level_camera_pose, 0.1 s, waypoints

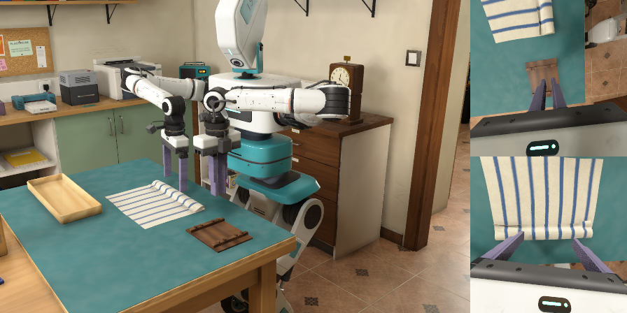R -211 563 1426, -5 100 3, -48 -5 87, 128. L -54 498 1180, -1 100 0, 79 1 61, 14. Base. Camera 1414, 0 32 95, 100 1 0
R447641607495600503452495587128 L487624545499600500579501561014 B500500500

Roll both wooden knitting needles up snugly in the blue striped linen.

R450642605495600496440500580128 L486625545500600500579500561014
